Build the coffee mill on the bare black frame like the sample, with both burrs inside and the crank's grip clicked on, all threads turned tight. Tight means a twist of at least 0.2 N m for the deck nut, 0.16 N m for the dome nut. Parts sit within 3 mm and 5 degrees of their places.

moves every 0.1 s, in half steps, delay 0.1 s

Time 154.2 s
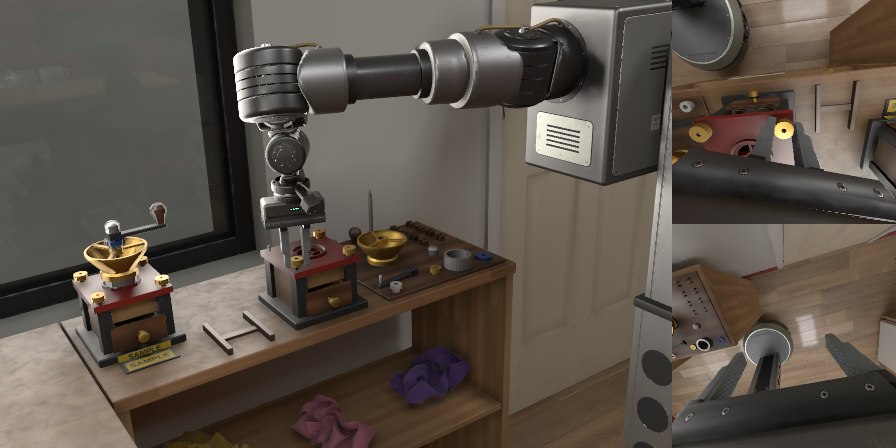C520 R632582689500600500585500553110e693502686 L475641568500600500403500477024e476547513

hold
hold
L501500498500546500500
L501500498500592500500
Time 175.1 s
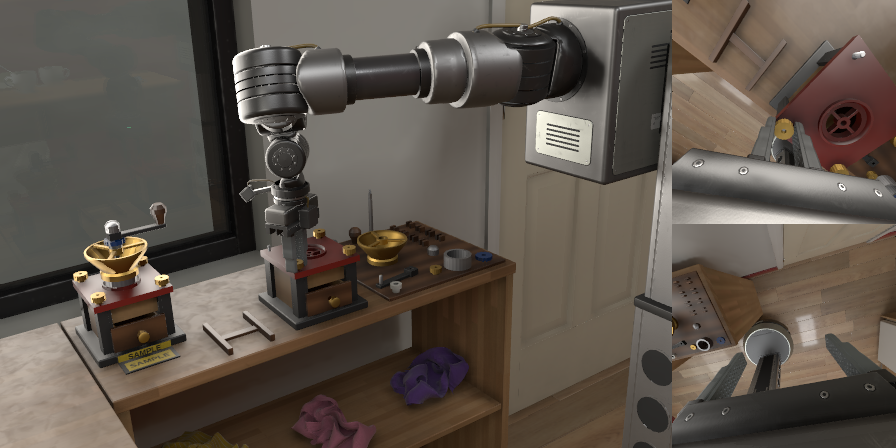C520 R632582689500600500585500553110e693502686 L475642568500600500558500582024e475547514

L501500498500612500500
L501500498500612500500
L501500498500608500500e500494500
L501500498500584500500
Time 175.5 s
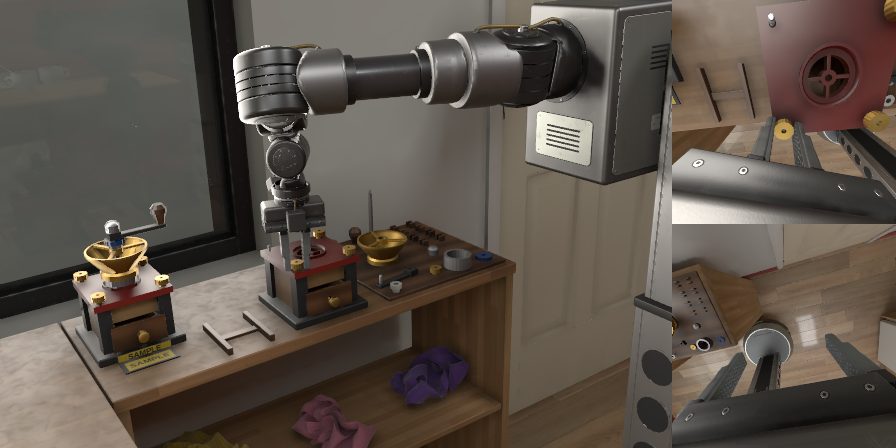C520 R632582689500600500585500553110e693502686 L475642568500600500599500513024e475548513

L501500498500558500500
L501500498500530500500
L501500498500512500500
hold
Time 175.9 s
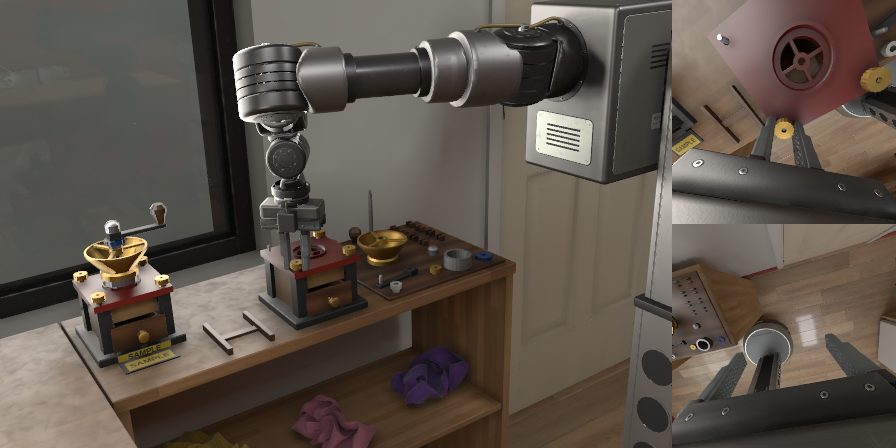C520 R632582689500600500585500553110e693502686 L475642568500600500597500477024e475547513

hold
L503500499500526500500
L503500499500550500500
L502500501500540500500
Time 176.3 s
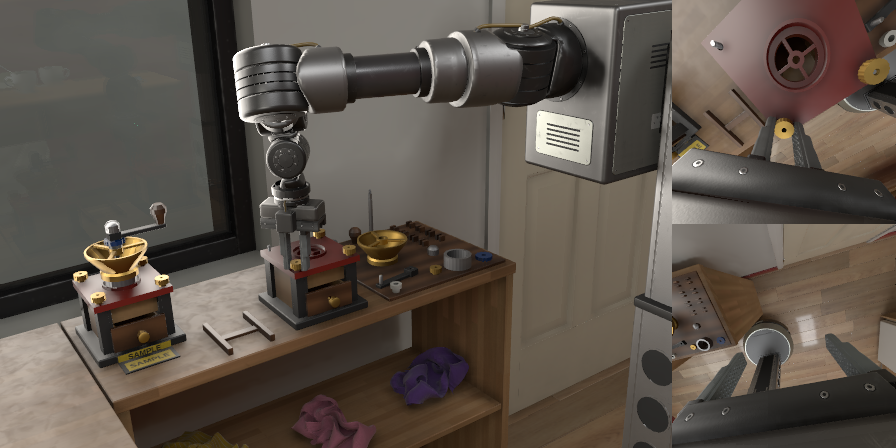C520 R632582689500600500585500553110e693502686 L475642568500600500594500465024e475547513

hold
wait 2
L503500499500502500510
hold
hold
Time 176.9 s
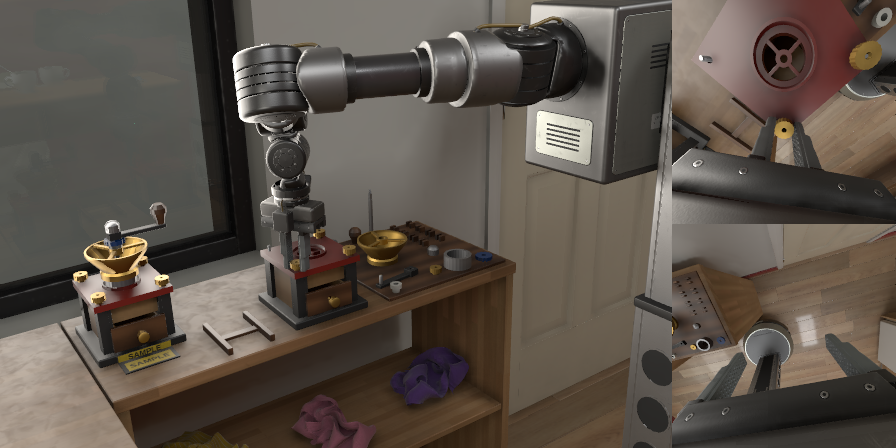C520 R632582689500600500585500553110e693502686 L475642568500600500589500454024e475547513

hold
L500498500
hold
L499490502
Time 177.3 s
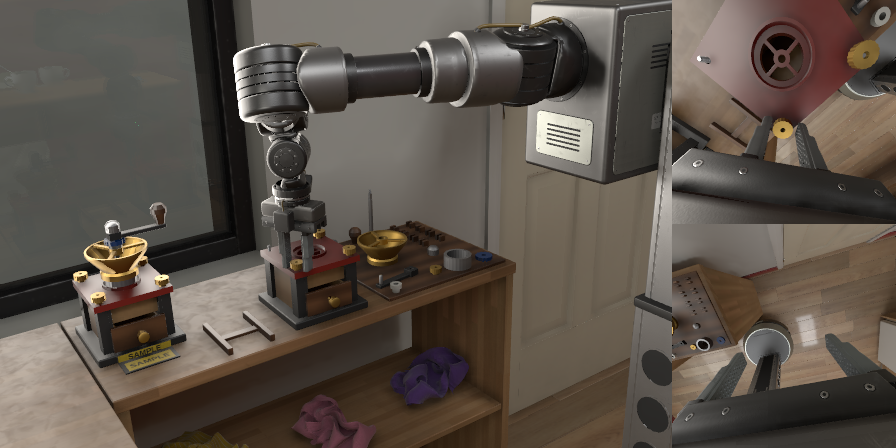C520 R632582689500600500585500553110e693502686 L475642568500600500589500454034e475547513

L500474500
L511458508500490500506
L528448519500474500500
L549458532500456500500
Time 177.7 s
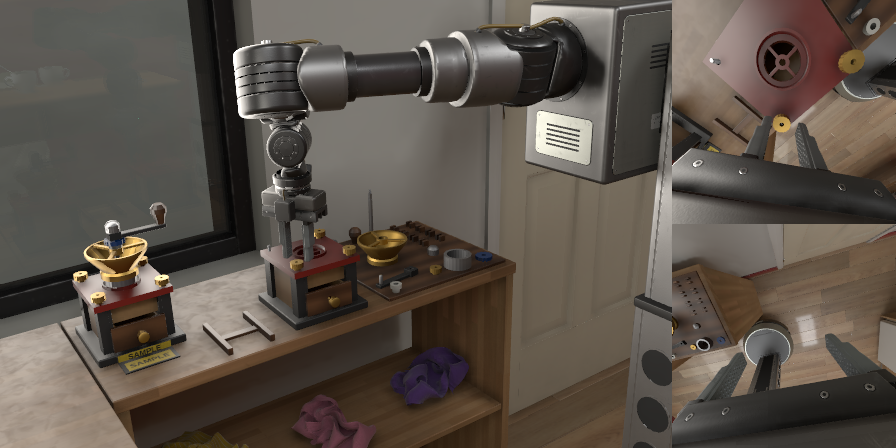C520 R632582689500600500585500553110e693502686 L477636569500600500591500458034e476546512

L565478543498440499500e490478558
L573494550498432499500e487476572
L575500551500430500500
L576502549501428498500
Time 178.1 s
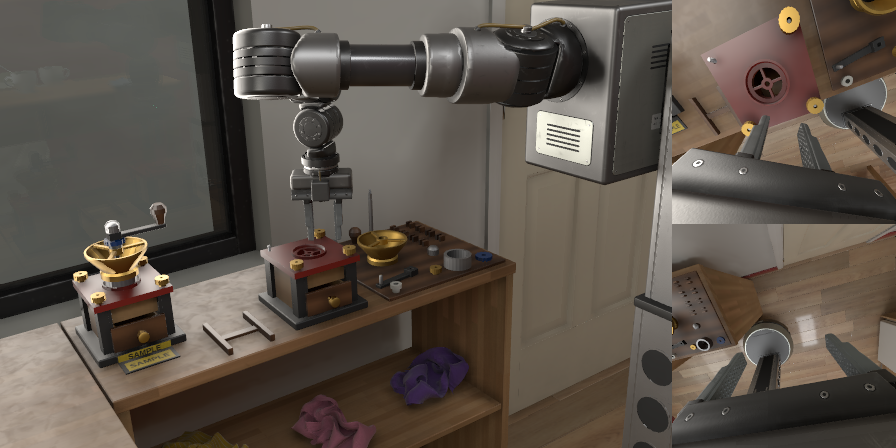C520 R632582689500600500585500553110e693502686 L491631578499600500600501501040e474541523

L576500549501428498500
L575506551500430500500
L577522552500428500500e508502610
L575538551501428498500e515516609
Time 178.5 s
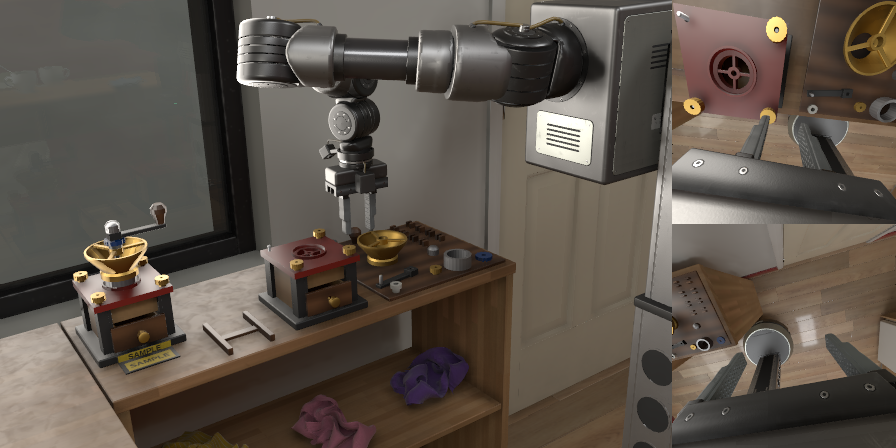C520 R632582689500600500585500553110e693502686 L507633589499600500586501550040e473540542

L575548551501428498500e522526613
L575556551500428500500e528542614
L574560548500428500500e534552608
L576562549501428498500e542552601
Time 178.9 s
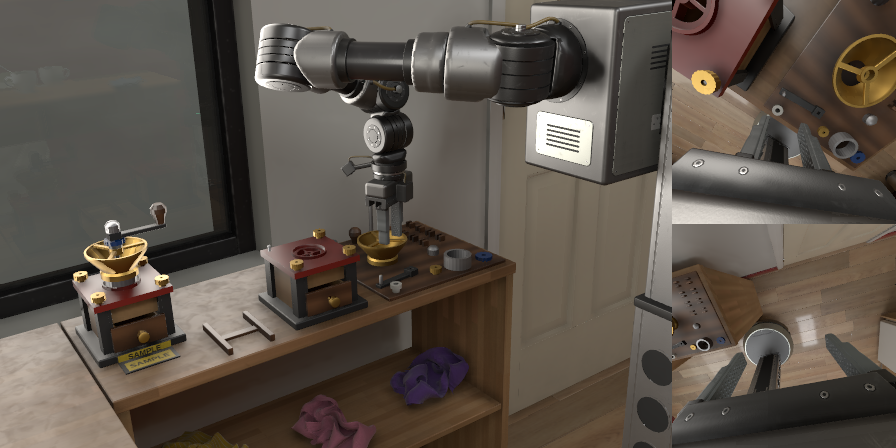C520 R632582689500600500585500553110e693502686 L523644600499600500549501587040e478545567

L575560551501430498500e550554594
L572558547500432500500e552556586
L564550542500440500500
L549540532502454501500
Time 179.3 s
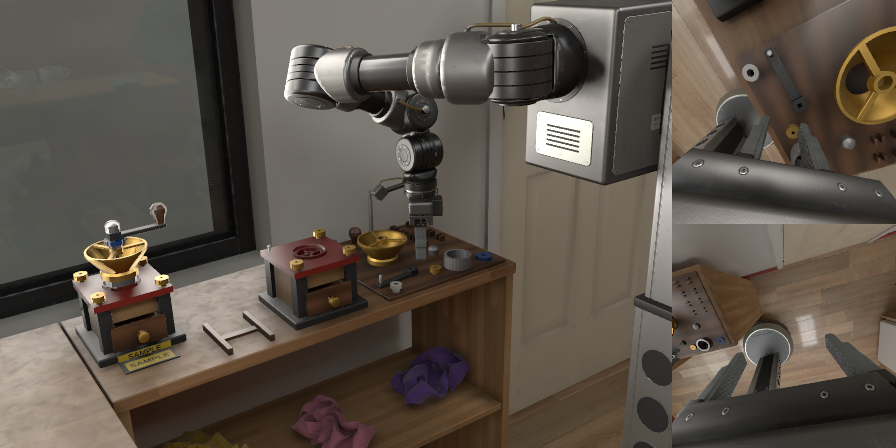C520 R632582690500600500585500553110e693502686 L538656610500600499501501600040e488557587

L532526521502468501500
L517514511501482498500
hold
hold
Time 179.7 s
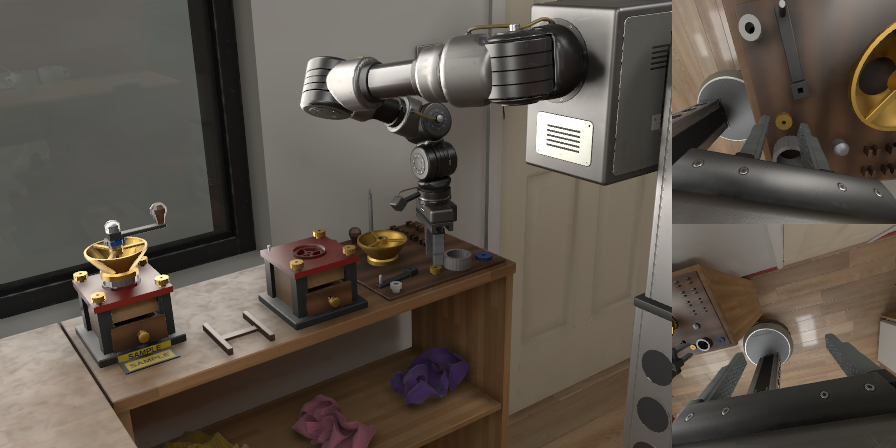C520 R632582689500600500585500553110e693502686 L544662614500600500480500598040e494564595

L500500500
hold
hold
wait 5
L504508502
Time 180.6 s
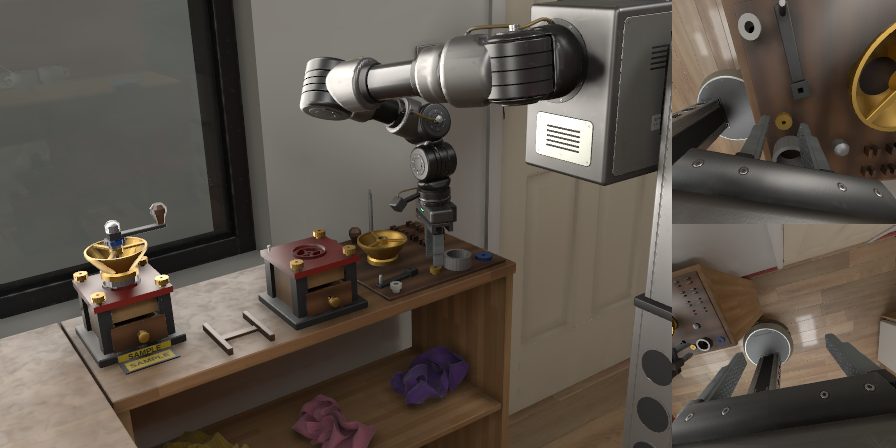C520 R632582689500600500585500553110e693502686 L544662614500600500481500598040e494564595

L505518503
L504526502
L500526500
L498522499
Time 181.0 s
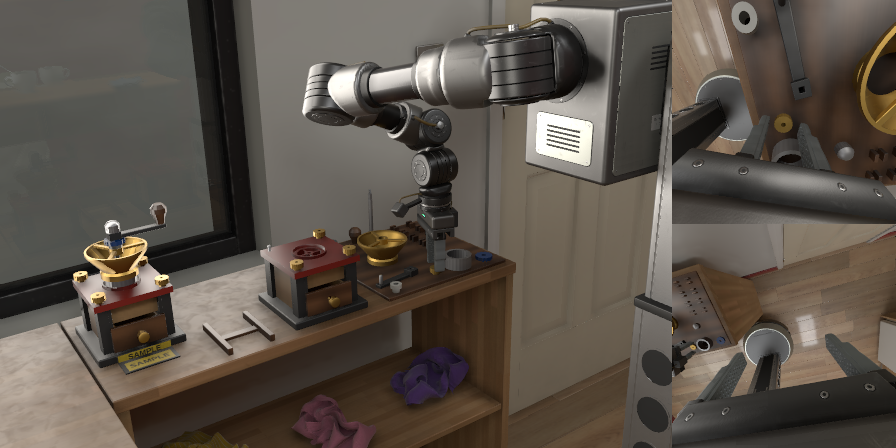C520 R632582689500600500585500553110e693502686 L545666615500600500481500598040e495567595

L500516500
L501508498
hold
hold
